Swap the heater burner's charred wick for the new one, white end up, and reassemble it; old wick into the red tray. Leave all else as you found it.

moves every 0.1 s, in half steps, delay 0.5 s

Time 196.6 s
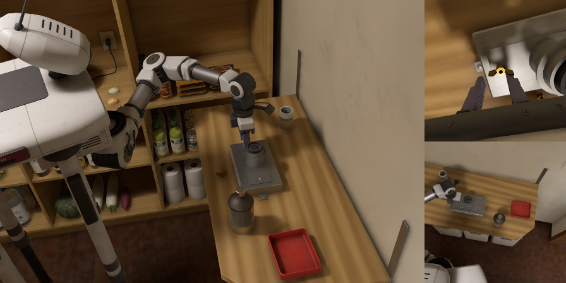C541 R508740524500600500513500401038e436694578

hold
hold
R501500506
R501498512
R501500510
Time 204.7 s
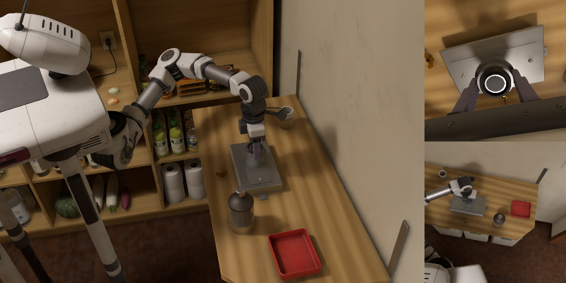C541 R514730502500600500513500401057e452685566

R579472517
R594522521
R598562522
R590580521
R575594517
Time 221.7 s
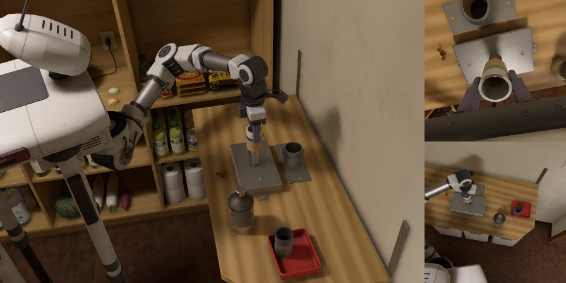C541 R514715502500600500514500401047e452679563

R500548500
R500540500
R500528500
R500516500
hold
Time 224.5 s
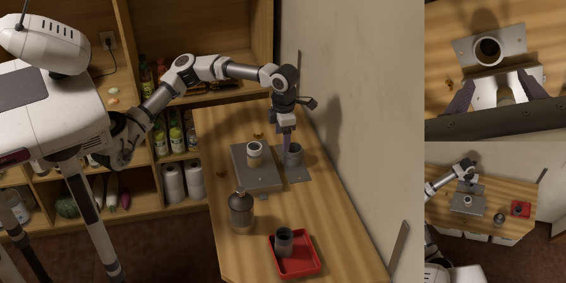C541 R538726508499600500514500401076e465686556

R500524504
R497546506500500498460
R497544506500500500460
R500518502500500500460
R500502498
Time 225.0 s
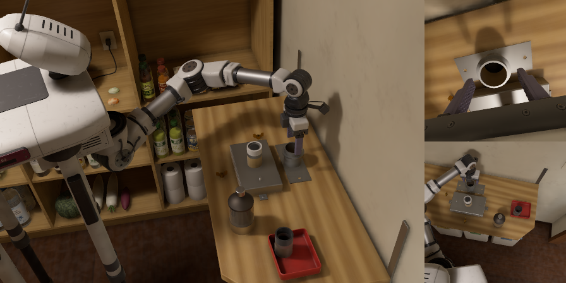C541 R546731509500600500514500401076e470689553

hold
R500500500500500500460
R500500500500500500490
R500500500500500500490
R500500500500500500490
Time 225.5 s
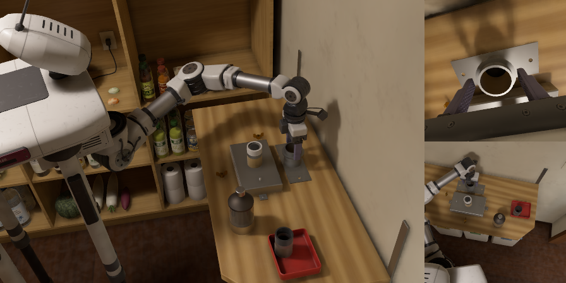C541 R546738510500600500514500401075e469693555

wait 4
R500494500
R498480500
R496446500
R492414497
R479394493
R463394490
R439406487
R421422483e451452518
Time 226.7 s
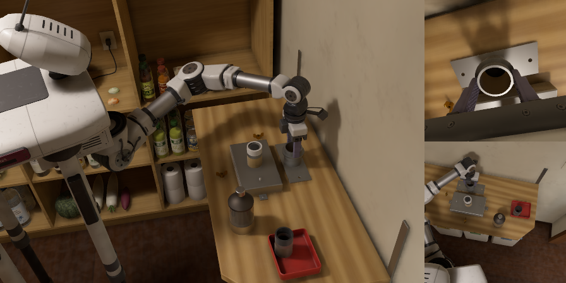C541 R546737510500600500514500401057e469692555

R404446479
R396466476
R406494477
R428514481
R459524489
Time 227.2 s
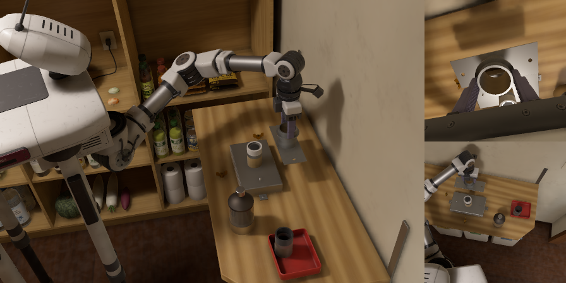C541 R539714508500600500514500401057e465681553

R484522496
R498514500
hold
hold
hold
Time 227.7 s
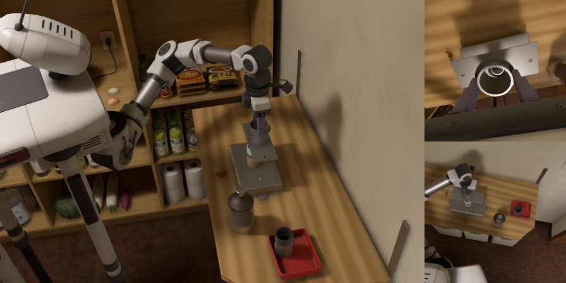C541 R516707503501600501514501401057e452675561

R500502500
R498508498
R498512498
R500514500
R500510500
hold
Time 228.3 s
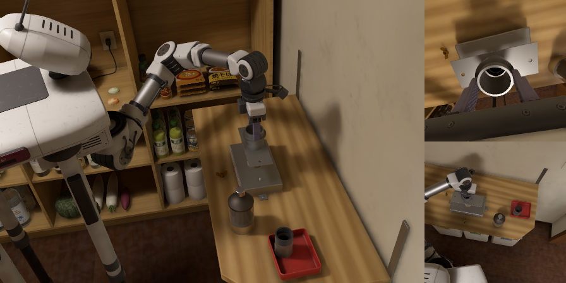C541 R514710502500600500514500401057e452676562

hold
hold
R500524502
R500550502
R500566502
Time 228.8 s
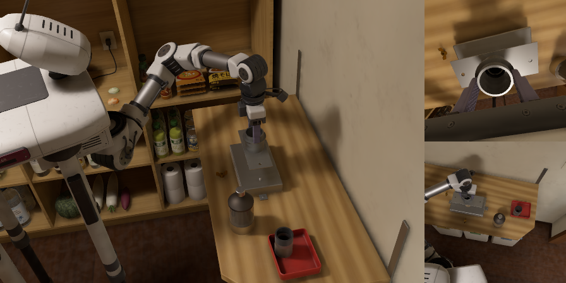C541 R514713502500600500514500401057e452678563

R500560500498502500500
R500544500
R500528500
R500518500e498500502
R500514500
R500508500
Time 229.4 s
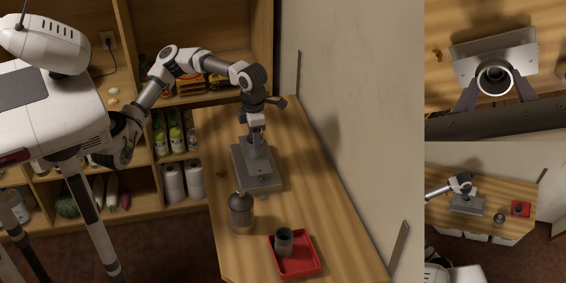C541 R514721502500600500514500401057e452681565

hold
hold
R500500500500500500500
hold
hold
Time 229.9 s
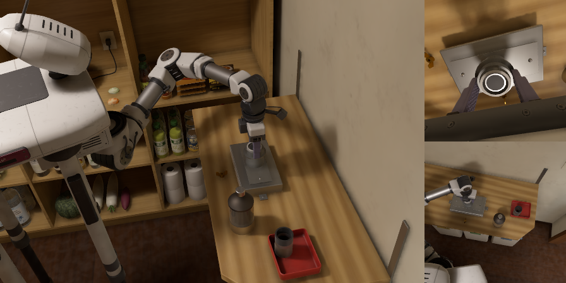C541 R514729502500600500513500401057e452685566

hold
hold
hold
hold
hold
R500500500500500500519
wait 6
R500490500
R500474500500500500460
R501446506500500500460
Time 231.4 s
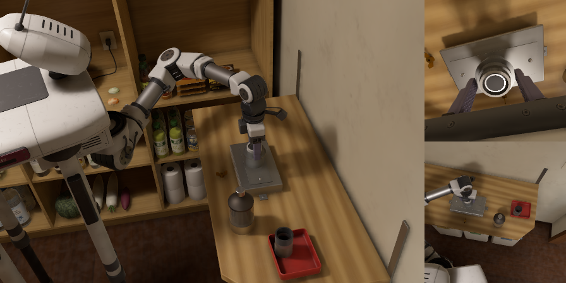C541 R514729502500600500513500401074e452684566

R502420514500500500460
R505430539
R510470572500500500466
R513516594
R514544600
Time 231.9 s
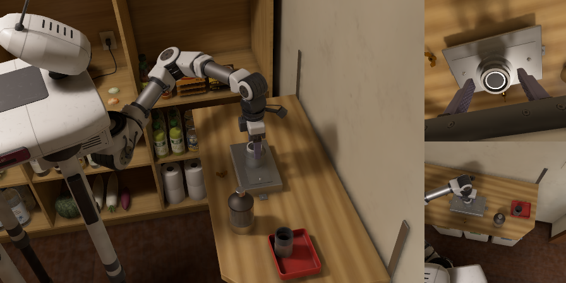C541 R514726502500600500513500401076e452683566

R515556596
R513562592
R514568588
R512574584
R510572566
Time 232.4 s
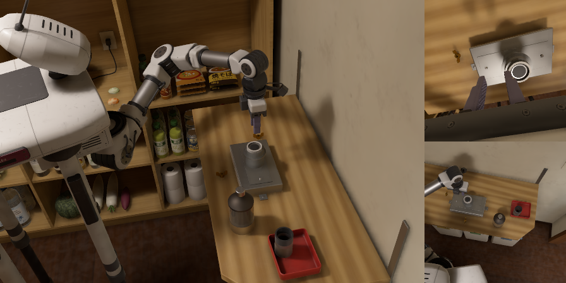C541 R516718517500600500513500401033e447682568

R505564543
R504544521
R501522508
hold
hold
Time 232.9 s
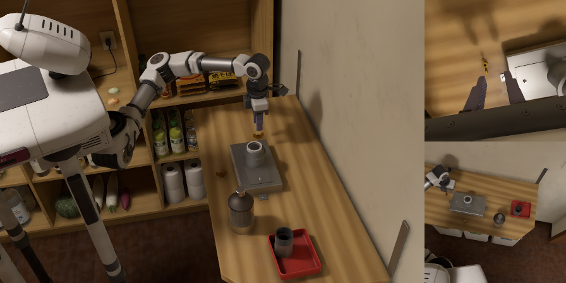C541 R520735540500600500513500401033e440693576

R500502500
R500516500
R498534500
R498540500
R500538500500500500468
R500524498
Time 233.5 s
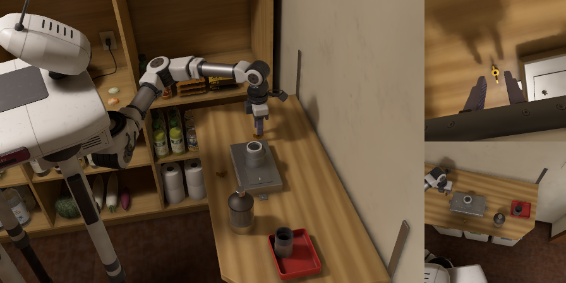C541 R520742544500600500513500401033e438698578

hold
R500502500
hold
hold
hold
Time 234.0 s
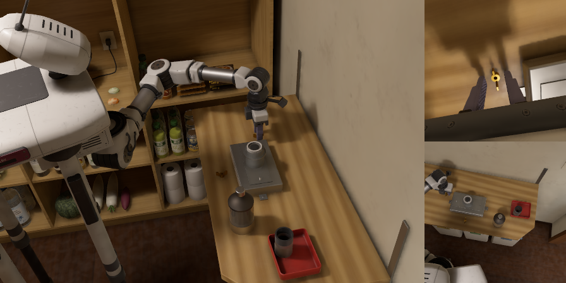C541 R520749544500600500513500401033e438702579

hold
hold
R500494500
R498486500
R495466491500494500500
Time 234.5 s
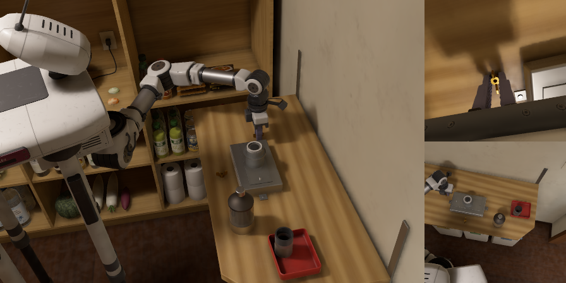C541 R520751543500600500513500401014e438702579

R490448479500486500500
R483444454500480500500
R476452435500480500500
R471462424500480500500
R471466426500480500500e505464489
R475476437498482502500e505468489
R481486453498488502500e505482493
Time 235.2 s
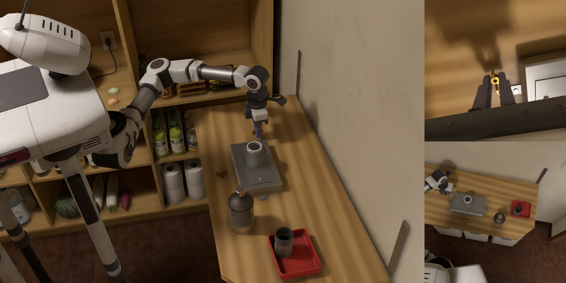C541 R519745542500600500517500402014e438699578

R489494475498494500500
R495498489500498500500
hold
hold
hold
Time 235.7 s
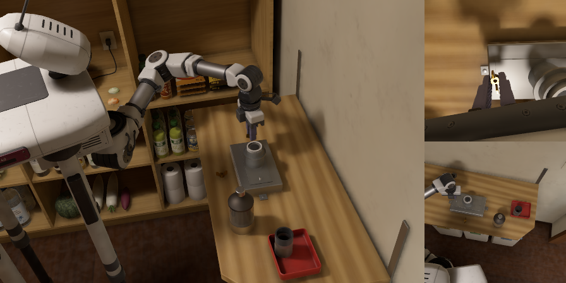C541 R513735525500600501534500406014e439690575

R502510500
R502522500
R502526500
R500522500
R500516500
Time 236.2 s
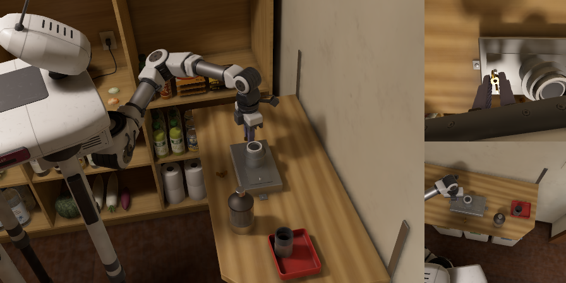C541 R511734522500600500537500407014e440689575

R500514500
R500508500
hold
hold
R502502500500544500500
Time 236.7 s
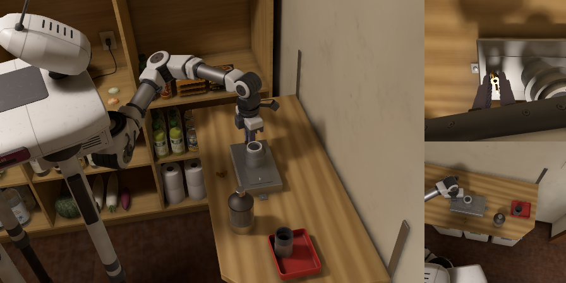C541 R511739522500600500537500407014e440691575

R502502500500588500500
R502502500500614500500
R502502500500610500524
R502502500500574500500
hold
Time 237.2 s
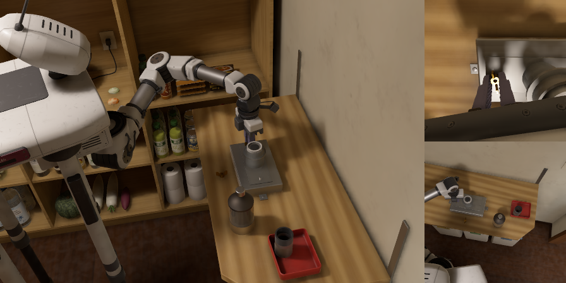C541 R511740522500600500535500406014e440692575

R500500500500506500500
hold
hold
R498500504
R488500517
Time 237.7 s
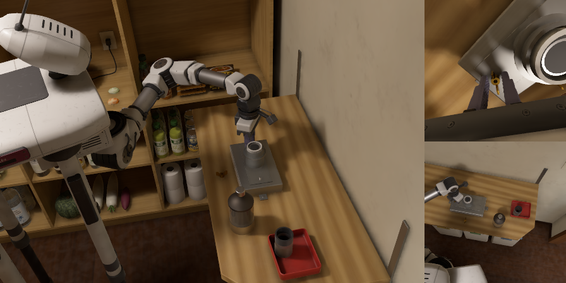C541 R512741522500600500459500409031e442699576

R480498532
R485498539
R498500534
R511500529
R519500526500500500500
R530500516
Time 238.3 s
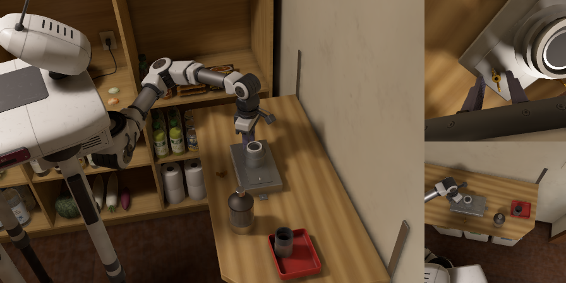C541 R510740524500600500459500409038e441699577

R538500499
R542500485
R539500476
R524502471
R506500468
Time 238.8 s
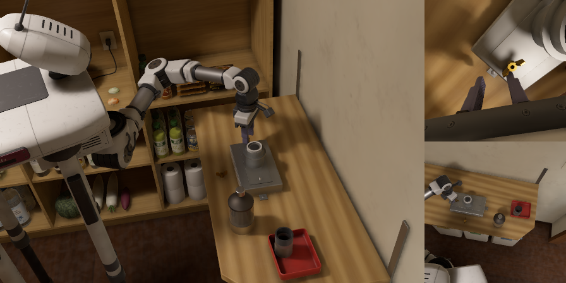C541 R511740531500600500459500409038e437700579

R489500471
R481500472
R472500485
R462498501
R458498515
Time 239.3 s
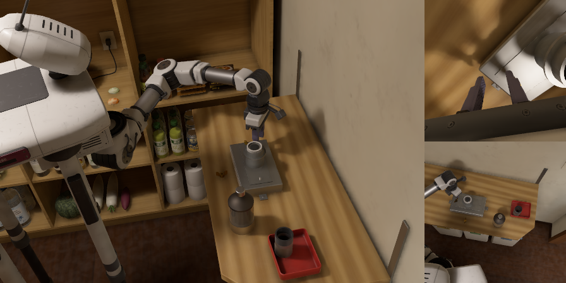C541 R519740527500600500459500409038e445699575

R459500523
R476500529
R496500532
R511500529
R519500528
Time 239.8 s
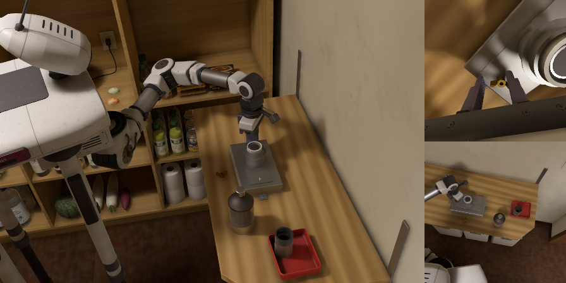C541 R513740523500600500459500409038e443699576

R530500516
R540500499
R542500483
R539500478
R521502472
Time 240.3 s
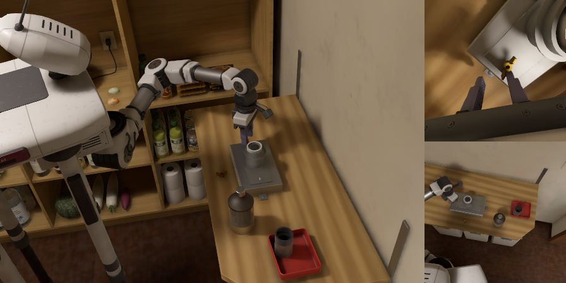C541 R510740530500600500459500409038e437700579

R506500468
R490500469
R483500472
R469500486
R462500501
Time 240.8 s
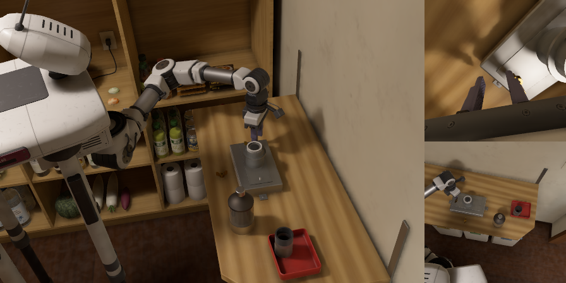C541 R519740528500600500459500409038e444700576

R458498515
R461500522
R476500529
R494500532
R510500531
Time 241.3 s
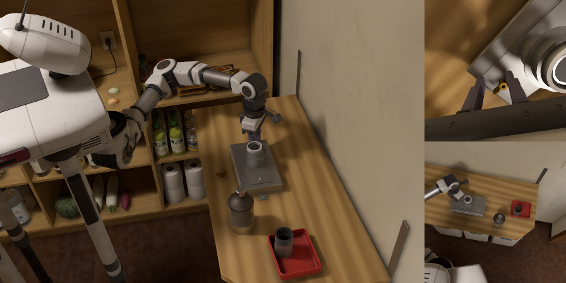C541 R515740523500600500459500409038e445699575

R519500526
R530500516
R538500499
R542500485
R539500476
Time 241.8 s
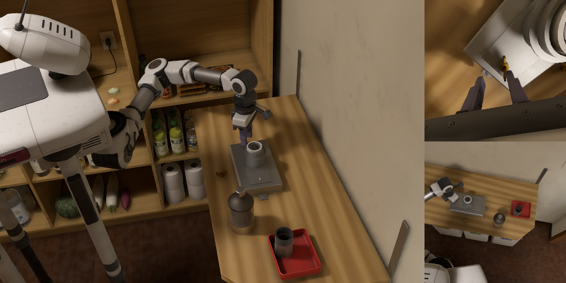C541 R509740529500600500458500409038e437700579

R524500471
R506500468
R489500471
R483500474
R472500485
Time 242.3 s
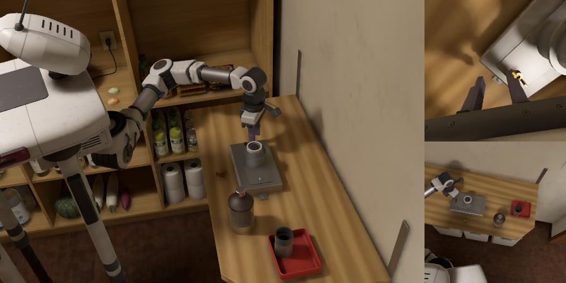C541 R517740530500600500459499409038e442700577

R462500499
R456500515
R461500524
R476500529
R494500532
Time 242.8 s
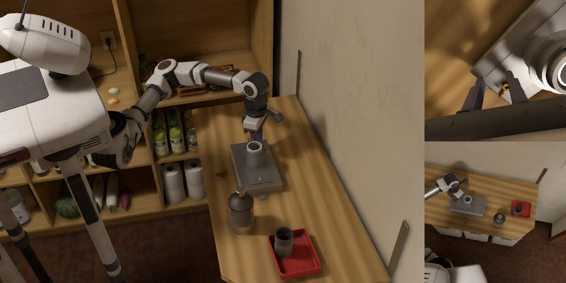C541 R517740523500600500459500409038e446699575

R510500531
R519500528
R530500516
R538500499
R542500485
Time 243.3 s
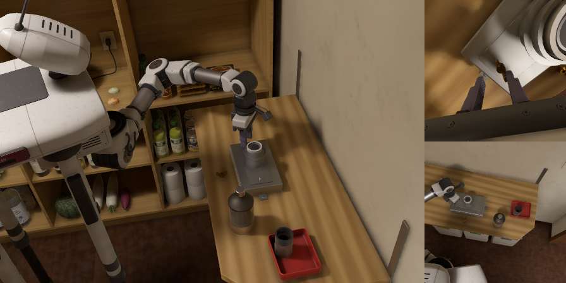C541 R509740527500600500459500409038e438700578

R539500476
R524500471
R506500468
R489500471
R483500472
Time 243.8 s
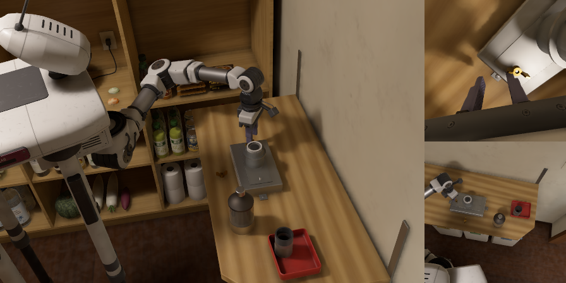C541 R515740531500600500458499409038e440701578

R472500485
R464500500
R470500515
R482500520
R492500517
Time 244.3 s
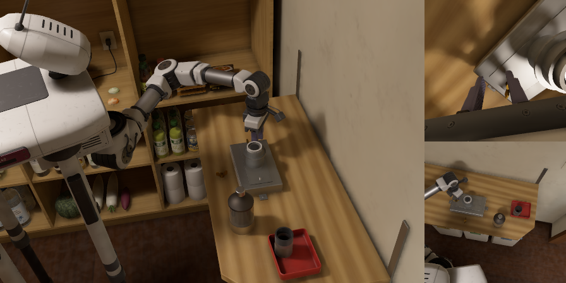C541 R518740524500600500459500409037e446700575

hold
hold
R502500502
R509496495
R511482493
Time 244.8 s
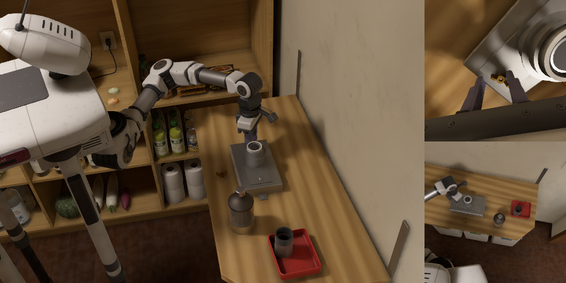C541 R513740524501600499459500409039e442700577

R507462495502500500494
R497434494500490500500
R485416488500480500500
R465422470500474500500
R448446449500472500500e483450492
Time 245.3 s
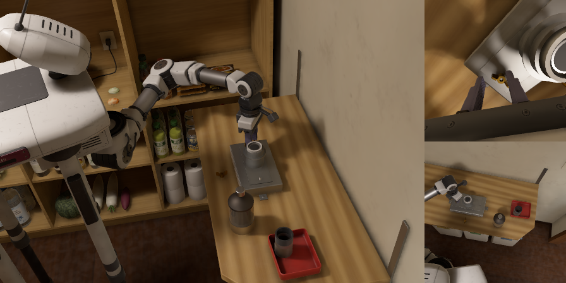C541 R513740524500600499459500409038e442700576

R433480438500472500500
R427508433500472502500
R427532433500472502500
R433546438498472500500
R442562447498474500500
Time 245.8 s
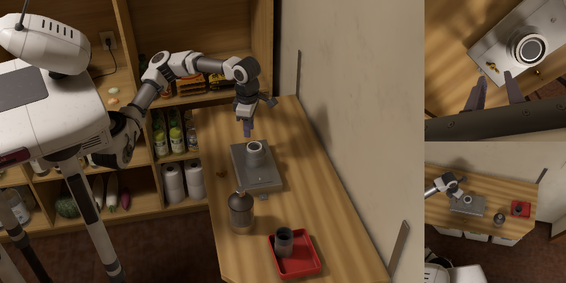C541 R509723519500600500472500404032e443691574

R453574456498474502500e498502502
R469572470500478502500
R484558486500484502500
R495534495498490500500
R498514500498496500500
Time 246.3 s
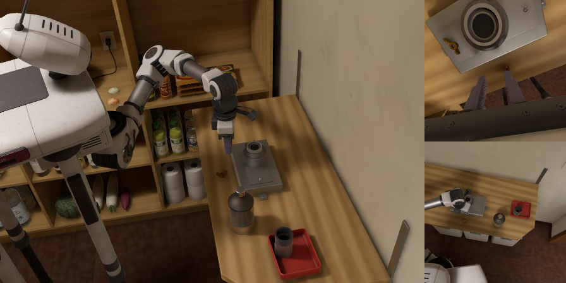C541 R492728503501600500496500400032e439685574

hold
hold
hold
R502518500
R502534500
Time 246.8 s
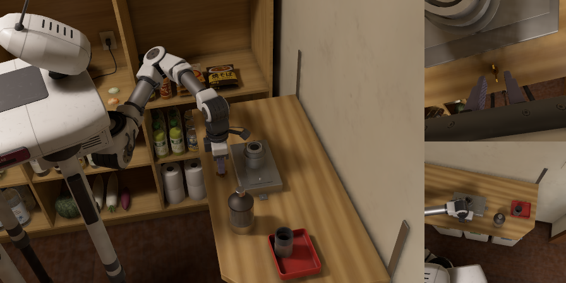C541 R487742498500600500511500401032e439686574

R500542500
R500536500500500500468
R500524498
hold
R500502500
hold
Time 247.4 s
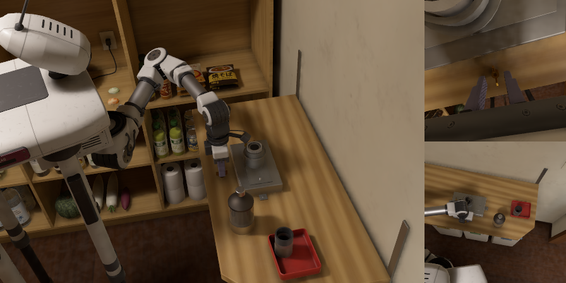C541 R487747498500600500510500401032e439688575

hold
hold
hold
hold
R500496500
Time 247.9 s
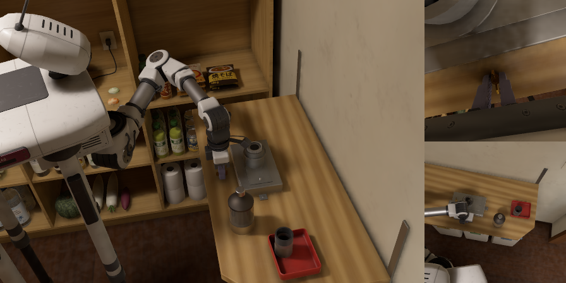C541 R487751498500600500510500401014e440690575

R500486500
R506456499
R513426493
R532410484500498500500
R553412474
R577432465500498500500
R590456456e581488445
R598484451502498500500e593514443
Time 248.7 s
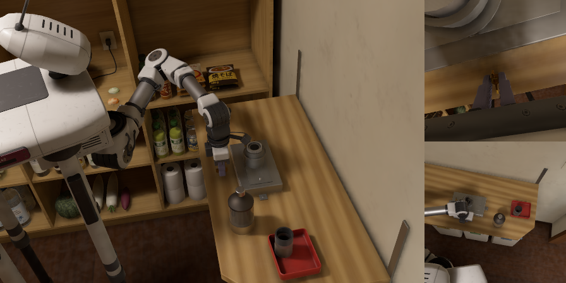C541 R488745498500600500511500401014e440689575

R596506453e587522444
R573528464500498498500
R545542479
R519534492
hold
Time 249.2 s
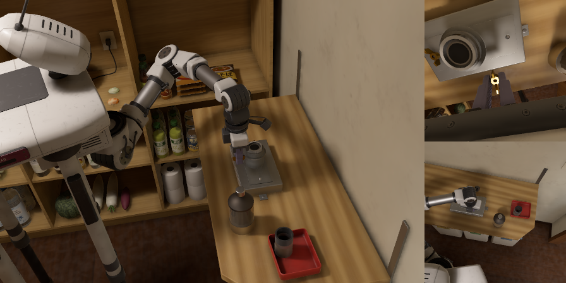C541 R504728490500600500512500401014e451681565

hold
R500500500
hold
R500506500
R500516498
